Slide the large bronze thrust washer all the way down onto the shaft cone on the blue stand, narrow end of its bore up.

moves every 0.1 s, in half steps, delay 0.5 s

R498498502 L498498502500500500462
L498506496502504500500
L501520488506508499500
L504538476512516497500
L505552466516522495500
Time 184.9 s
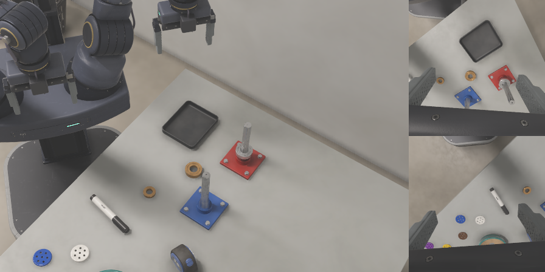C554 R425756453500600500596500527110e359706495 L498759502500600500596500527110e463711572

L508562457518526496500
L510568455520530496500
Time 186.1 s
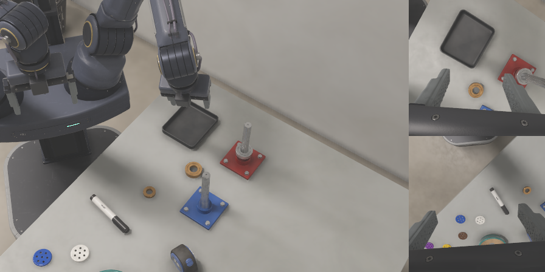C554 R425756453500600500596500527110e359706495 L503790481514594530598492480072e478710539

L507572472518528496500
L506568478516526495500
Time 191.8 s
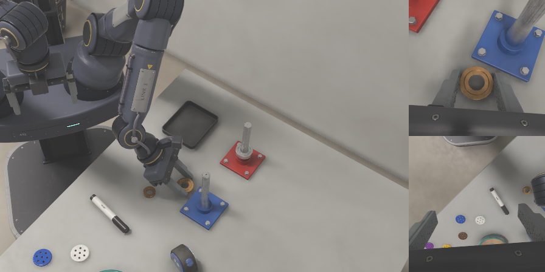C554 R425756453500600500596500527110e359706495 L501833451560579485475500403044e484723503

L509396489
L514400483
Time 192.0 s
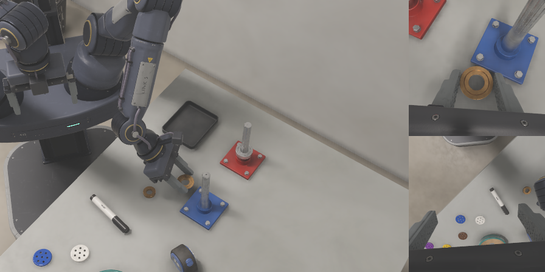C554 R425756453500600500596500527110e359706495 L501827451560579484475500403044e483720507

L518404478
L527426466
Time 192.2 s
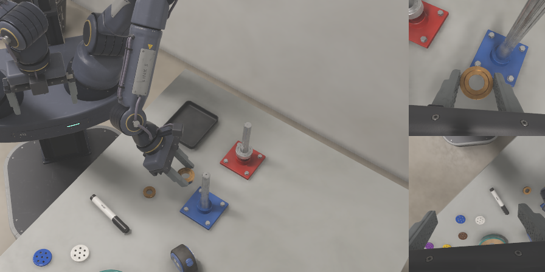C554 R425756454500600500596500527110e359706495 L502818450559579484475500403044e482717514

L536448455
L540480454
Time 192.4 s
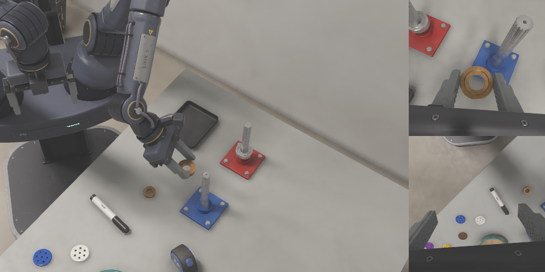C554 R425756454500600500596500527110e359706495 L503807449559579484475500403044e481714520

L536498459
L522512474
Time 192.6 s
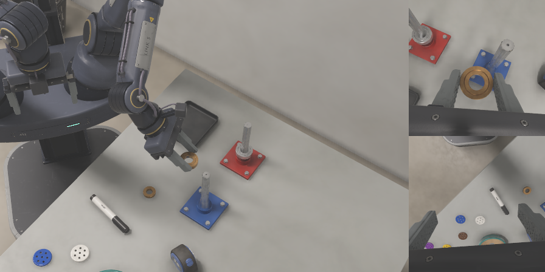C554 R425756454500600500596500527110e359706495 L504797448559579484475500403044e480712524

L509514487
L502508498
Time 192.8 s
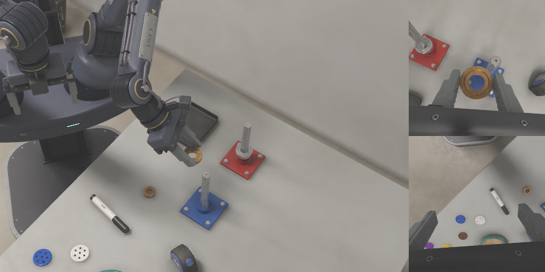C554 R425756454500600500596500527110e359706495 L507788444559579484475500403044e480712526

L498502502
hold
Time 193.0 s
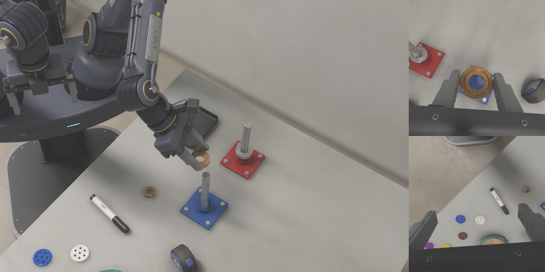C554 R425756453500600500596500527110e359706495 L511786439559579485475500403044e481713522

hold
L494506501
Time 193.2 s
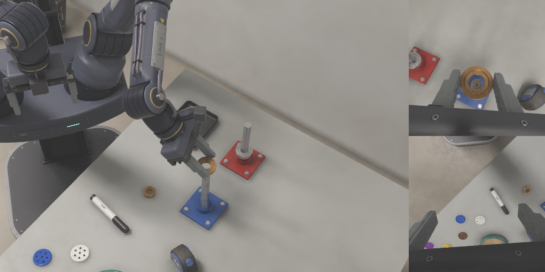C554 R425756453500600500596500527110e359706495 L514787436559579485475500403044e481715519

L492512503
L494518503
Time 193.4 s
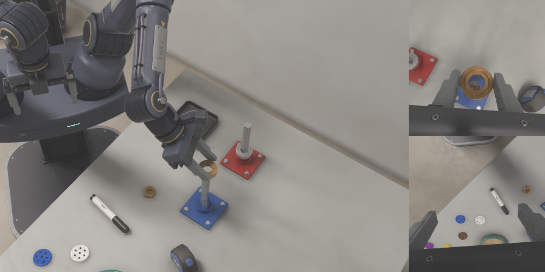C554 R425756453500600500596500527110e358706495 L514789435560579484475500403044e482715518

L496520504
L498526502
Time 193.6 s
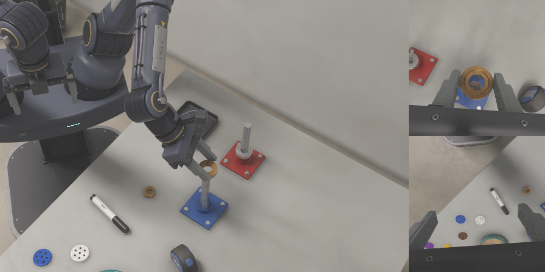C554 R425756454500600500596500527110e358706495 L514789435560579484475500403044e482715518

L498528502
L498538502
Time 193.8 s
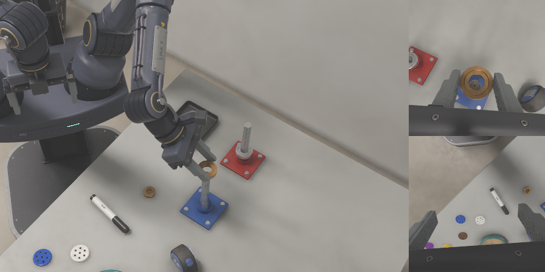C554 R425756454500600500596500527110e358706495 L514790435560579484475500403044e482715518

L498544502
L498552502
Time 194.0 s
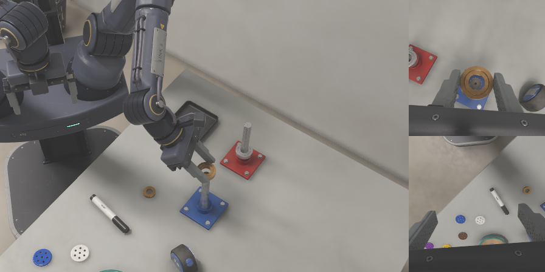C554 R425756453500600500596500527110e359706495 L513792436560579484475500403044e482715517

L498554502
L498558502e513520469
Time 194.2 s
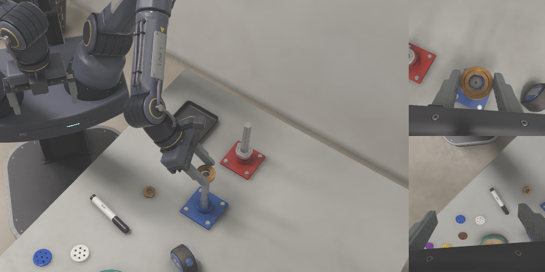C554 R425756453500600500596500527110e359706495 L513795436560579484475500403044e482716516

L498556502
L498556502500500500500
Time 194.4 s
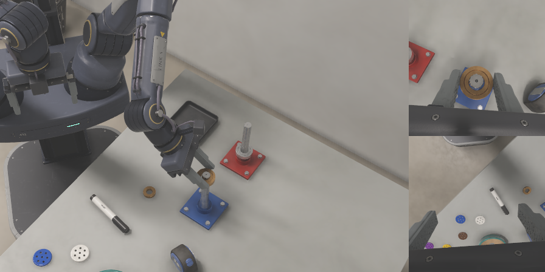C554 R425756453500600500596500527110e359706495 L513799436560579484475500403044e482716515

L498550502
L498540502
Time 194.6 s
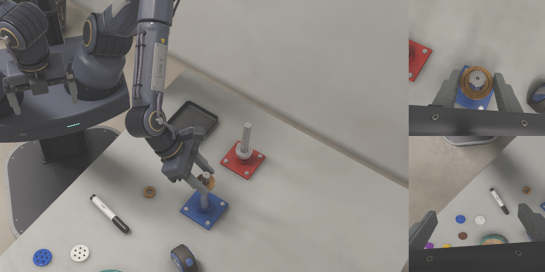C554 R425756453500600500596500527110e359706495 L513805436560579484475500403044e483718512

L498530502
L498522502
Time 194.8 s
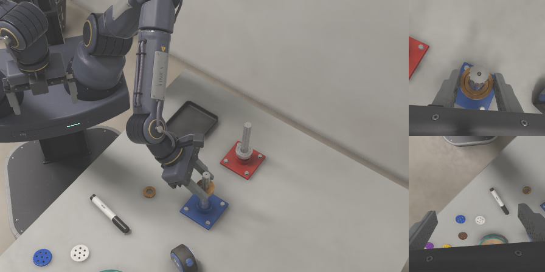C554 R425756453500600500596500527110e358706495 L513811436560579485475500403044e484719510

L498514502
L496506502
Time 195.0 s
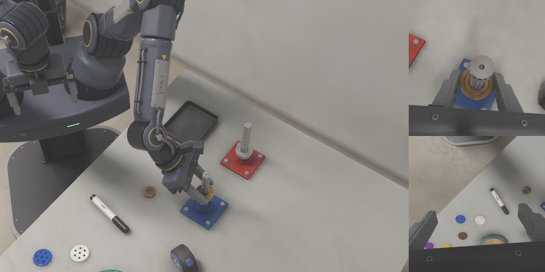C554 R425756453500600500596500527110e358706495 L514817436560579485475500403044e485721506

hold
hold
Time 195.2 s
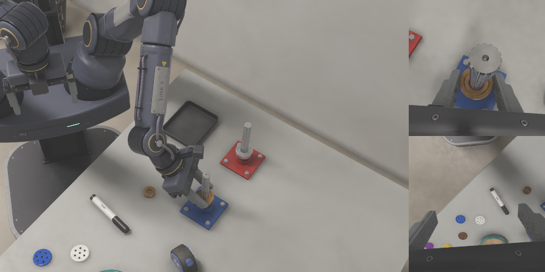C554 R425756453500600500596500527110e358706495 L514821436560579485475500403044e485723504

L498498502500500500500
hold
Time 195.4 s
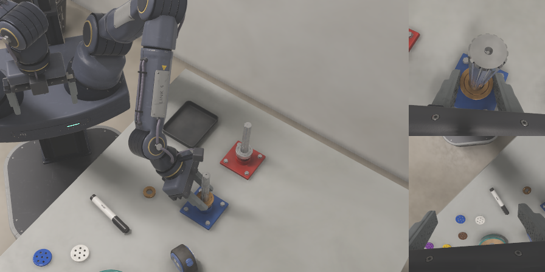C554 R425756453500600500596500527110e358706495 L514823436560579484475500403044e486724502

hold
hold
hold
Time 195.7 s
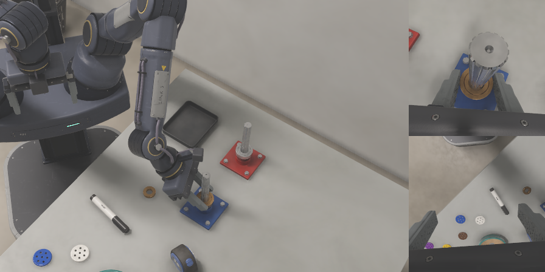C554 R425756454500600500596500527110e358706495 L514823436560578484475500403044e485724502

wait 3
L498498502500500500521
hold
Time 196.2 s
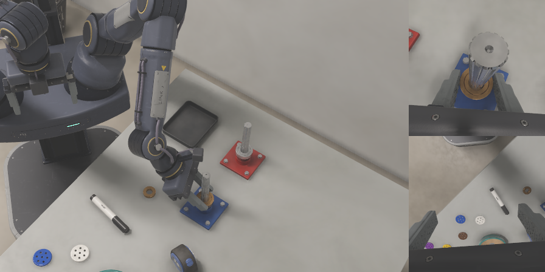C554 R425756453500600500596500527110e358706495 L514823436560578484475500403044e485724502

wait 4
L498494502
L492484503
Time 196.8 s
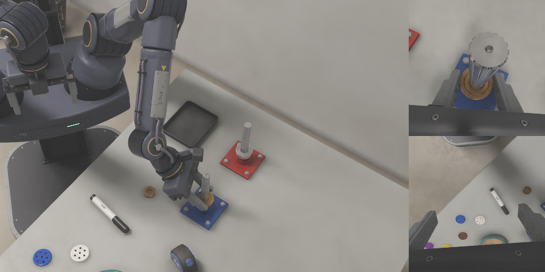C554 R425756453500600500596500527110e358706495 L514823436560578484475500403047e485724502

L486470505
L480444504
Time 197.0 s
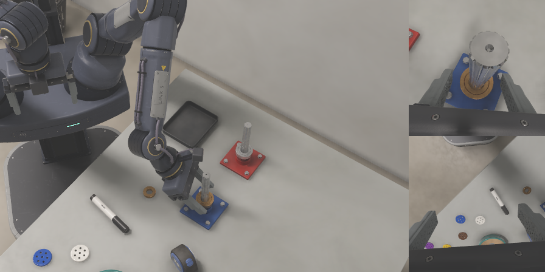C554 R425756453500600500596500527110e358706495 L514823436560578484475500403065e485724502

L477422506
L475410506
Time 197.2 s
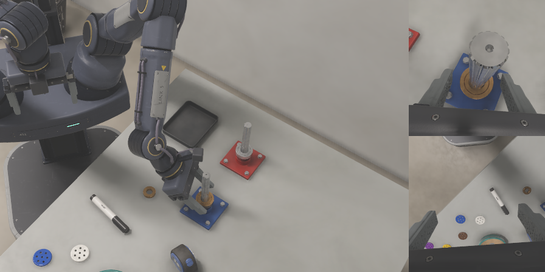C554 R425756453500600500596500527110e358706495 L514823436560578484475500403065e485724502

L477404508
L479406506502498500500
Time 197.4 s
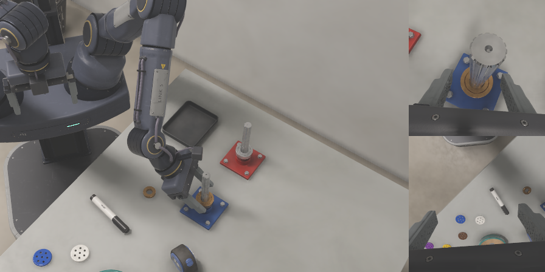C554 R425756453500600500596500527110e358706495 L513822436560578484475500403065e485724503

L479412506
L484426505
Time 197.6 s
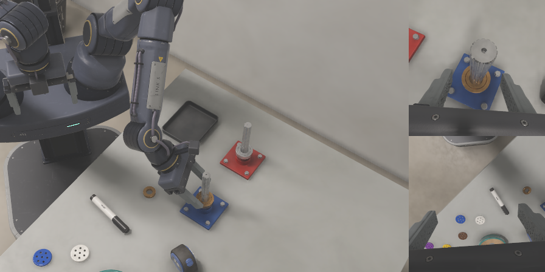C554 R425756453500600500596500527110e358706495 L511815436560578484475500403065e484721505

L486440505500500500500
L490456503
